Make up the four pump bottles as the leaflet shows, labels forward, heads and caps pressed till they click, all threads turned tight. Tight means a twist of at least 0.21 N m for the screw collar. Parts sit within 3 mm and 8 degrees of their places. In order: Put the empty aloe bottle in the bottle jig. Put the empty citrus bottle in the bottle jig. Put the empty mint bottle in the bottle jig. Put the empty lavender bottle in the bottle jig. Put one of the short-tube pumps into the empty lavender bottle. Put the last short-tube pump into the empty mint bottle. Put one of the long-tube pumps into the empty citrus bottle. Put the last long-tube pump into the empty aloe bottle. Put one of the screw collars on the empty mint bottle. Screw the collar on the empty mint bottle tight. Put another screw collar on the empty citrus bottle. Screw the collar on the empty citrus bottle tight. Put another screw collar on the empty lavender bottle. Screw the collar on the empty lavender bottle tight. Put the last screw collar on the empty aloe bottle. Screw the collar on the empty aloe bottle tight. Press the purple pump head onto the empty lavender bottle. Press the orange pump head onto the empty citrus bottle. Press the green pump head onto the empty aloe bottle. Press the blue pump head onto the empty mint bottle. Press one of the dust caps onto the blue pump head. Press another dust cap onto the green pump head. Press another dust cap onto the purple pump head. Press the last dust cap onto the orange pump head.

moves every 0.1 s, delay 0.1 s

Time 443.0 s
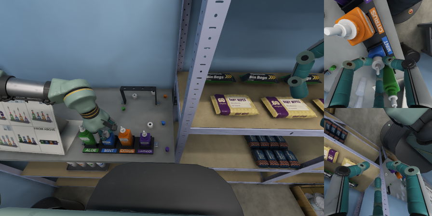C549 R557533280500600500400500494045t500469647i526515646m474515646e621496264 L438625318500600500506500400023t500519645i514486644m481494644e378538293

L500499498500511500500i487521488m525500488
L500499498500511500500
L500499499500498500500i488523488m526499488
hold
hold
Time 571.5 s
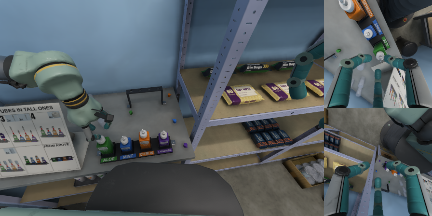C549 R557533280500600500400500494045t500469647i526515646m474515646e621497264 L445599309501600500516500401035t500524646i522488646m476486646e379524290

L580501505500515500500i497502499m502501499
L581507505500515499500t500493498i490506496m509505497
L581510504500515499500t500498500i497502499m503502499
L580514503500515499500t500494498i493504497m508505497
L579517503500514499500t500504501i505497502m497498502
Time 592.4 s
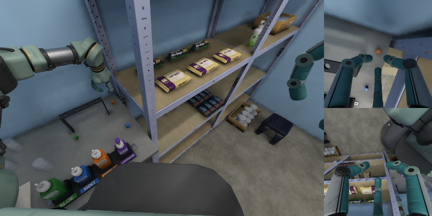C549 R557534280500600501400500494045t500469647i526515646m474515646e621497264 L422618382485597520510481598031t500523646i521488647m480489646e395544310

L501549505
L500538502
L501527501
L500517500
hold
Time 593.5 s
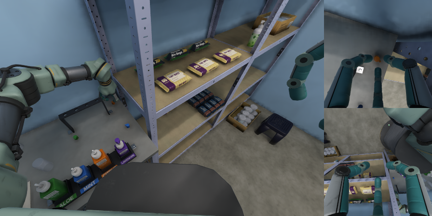C549 R557534280500600500400500494045t500469647i526515646m474515646e621497264 L422637385485597521510480598030t500523646i520489647m480488646e399558313

L499519499t500498499i497502499m503502499
L500513499t500494498i492504497m507504497
L501507499t500503502i505497503m495497503
L501503499t500503502
hold
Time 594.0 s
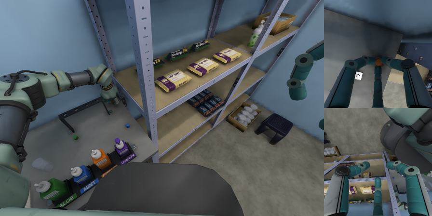C549 R557534280500600500400500494045t500469647i526515646m474515646e621497264 L421644385485597521510481598015t500517645i513493644m487492644e400562313

Lt500502501
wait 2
L500499499t500495500i496502500m505503500
L500500499
Lt500494500i495503500m505503500
L500499499t500495500i495503500m505503500
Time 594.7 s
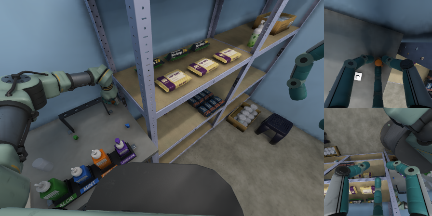C549 R557534280500600500400500494045t500469647i526515646m474515646e621497264 L421645385485597521510481598020t500518647i516491647m484491647e400563313

L500493498t500495498i494504497m507504497
L500487498t500485492i481511488m519511488
L499475497t500478486i473516479m528516478
L499464496t500482489i477514483m524513482
L499449495t500484491i478513485m523512484
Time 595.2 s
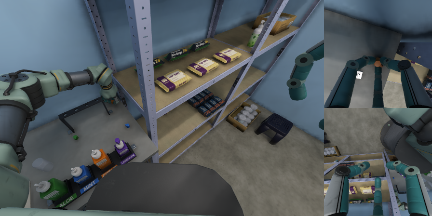C549 R557534280500600500400500494045t500469647i526515646m474515646e621497264 L421642385485597521510481598011t500513646i512492646m488494646e400561313

L499438492t500483490i477514483m524513483
L499428486t500482489i476515482m525513482
L500425479e485452487
L508431471m525513481
L519444463t500481489i475515481m526514481
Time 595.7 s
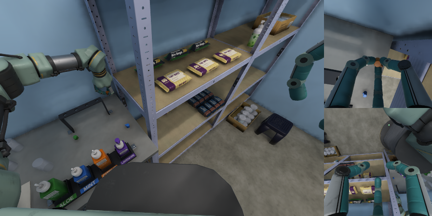C549 R557534280500600500400500494045t500469647i526515646m474515646e621497264 L421620381485597521510480597011t500513645i512492646m488494646e394547310

L530462454i475516481
L537477448i474516480m527514480
L535487451
L529494460
L518496475
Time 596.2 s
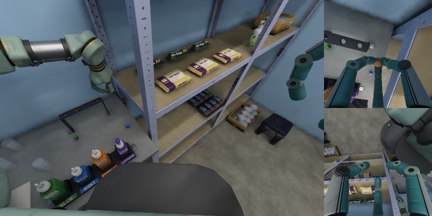C549 R557534280500600500400500494045t500469647i526515646m474515646e621497264 L432605365485597521510480597011t500513645i512492646m488494646e390535305

L509499486
hold
L501499497
hold
hold
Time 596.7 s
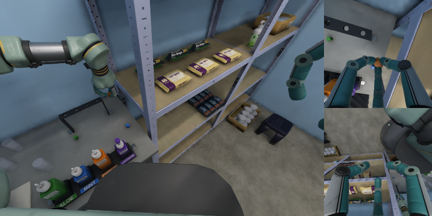C549 R557534280500600500400500494045t500469647i526515646m474515646e621497264 L436604359485597521510481598011t500513645i512492646m488494646e390535305

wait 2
B500500503
B500500511
B500500524
Li475516480m527513480 B500500537
B500500549
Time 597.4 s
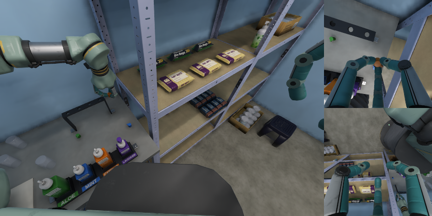C549 R557534280500600500400500494045t500469647i526515646m474515646e621497264 L436604359485597521510481598011t500513645i512492646m488494646e390534305

B500500559
B500500567
B500500573
B500500578
B500500580
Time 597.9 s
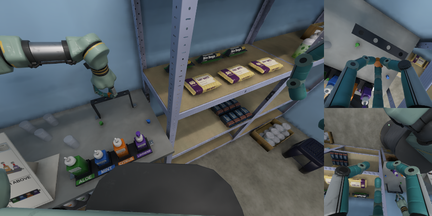C549 R557534280500600500400500494045t500469647i526515646m474515646e621497264 L436604359485597521510481598011t500513645i512493646m489494646e390534304

B500500579
B500500576
B500500571
B500500563
B500500554
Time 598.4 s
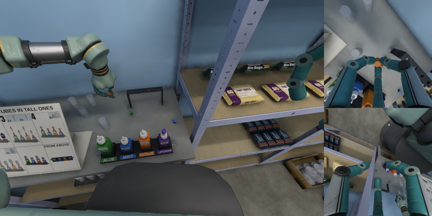C549 R557534280500600500400500494045t500469647i526515646m474515646e621497264 L436604359485597521510481598011t500513645i512493646m489494646e390534304

B500500543
B500500532
B500500519
hold
hold
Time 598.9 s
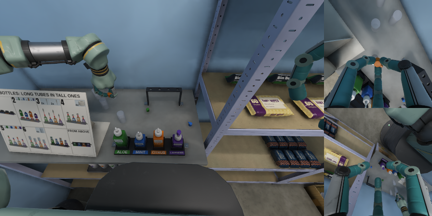C549 R557534280500600500400500494045t500469647i526515646m474515646e621497264 L436604359485597521510481598011t500513645i512493646m489494646e390535304

Li474517480m528513480
hold
hold
hold
L509489492498511500500
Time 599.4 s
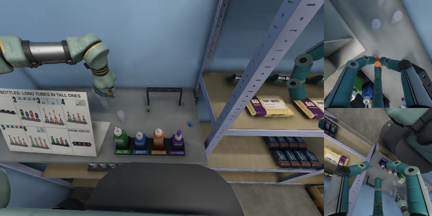C549 R557534280500600500400500494045t500469647i526515646m474515646e621497264 L436604359485597521510481598011t500513645i513493646m489493646e390534305

L520481484495523501500
L538477471493537501500
L551479460492546501500
L561484453492551500500
L565487450493553500500
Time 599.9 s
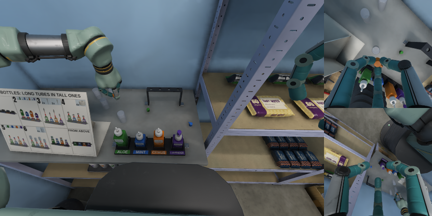C549 R557534280500600500400500494045t500469647i526515646m474515646e621497264 L448598351492598518546487588011t500513645i513493646m489493646e392530305

L566491449494554499500
L566493448495555499500
L566495448496555498500
L566497448498554497500
L564499450499552496500
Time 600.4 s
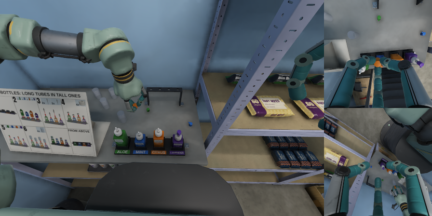C549 R557534280500600500400500494045t500469647i526515646m474515646e621497264 L475595332504599513593492535011t500513645i513493646m489493646e403526311

L558503453500549496500
L545509463501541496500
L530516474501533497500
L516517486501521497500
L507517492
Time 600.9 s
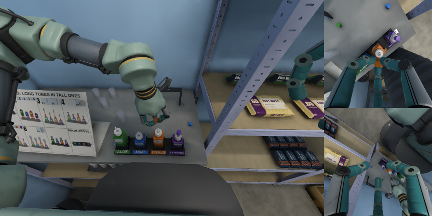C549 R557534280500600500400500494045t500469647i526515646m474515646e620497264 L494598318514599508597488478011t500513645i513493646m489493646e416527318

L502513497
L500510498
L499507499
L499505499
L499503499
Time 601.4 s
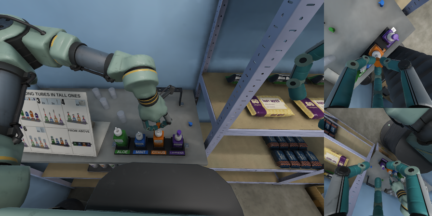C549 R557534280500600500400500494045t500469647i526515646m474515646e621497264 L496603317516598507595487472011t500513645i513493646m489493646e418531319

L499502499i474515480
hold
hold
hold
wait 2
L499501499499502503500
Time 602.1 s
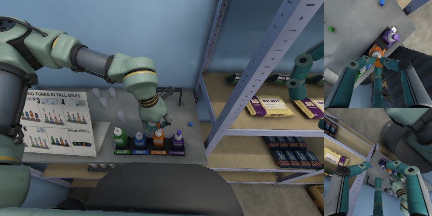C549 R557534280500600500400500494045t500469647i526515646m474515646e621497264 L496604317516598507595487472011t500513645i513493646m489493646e418532320

L499503499497503505500
L499504499
L499504499
L499506499
L499507499
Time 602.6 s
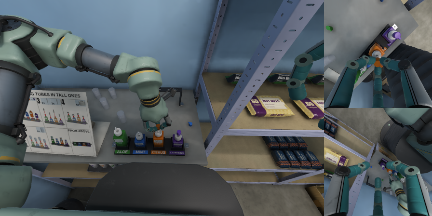C549 R557534280500600500400500494045t500469647i526515646m474515646e620497264 L495606317512599504595490470011t500513645i513493646m489493646e420532320

L499508499
L499509499
L499510499
L499511499i473516480m528513479
Li473516479m529513478
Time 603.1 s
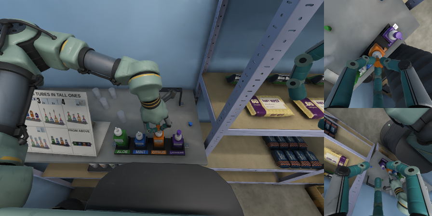C549 R557534280500600501400500494045t500469647i526515646m474515646e621497264 L496608317512599504595490470011t500513645i513493645m489493645e421533321

Lt500480489i472517479
Lt500480488i472517478m529514478
Li471517478
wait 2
L499502499t500489495i484509491m516508491
L499499499t500500501i499500500m501500500
L499498499t500502500i501499500m499499500
L499498499t500503500i502499500m498499500
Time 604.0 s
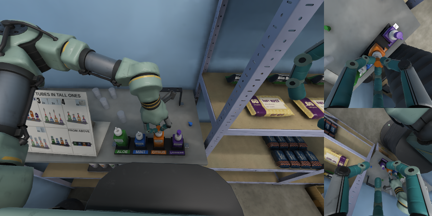C549 R557534280500600500400500494045t500469647i526515646m474515646e621497264 L495609317512599504595490470013t500514646i514492646m488493646e421534321

L499496499t500503499i503499499m497498499
L499493499t500508500i507496500m492495500
L499486499t500510501i509494501m489494501
L498481501501501501500t500504501i503498501m495497501
L493478514502507502500t500501501
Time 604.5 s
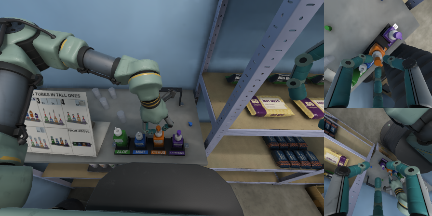C549 R557534280500600500400500494045t500469647i526515646m474515646e621497264 L495607317512599504595490470032t500524646i521488646m479488646e420533320

L487480530504513504500t500499500
L481490547505519505500
L477503557506521506500
L475515562506522506500
L475523564506523507500
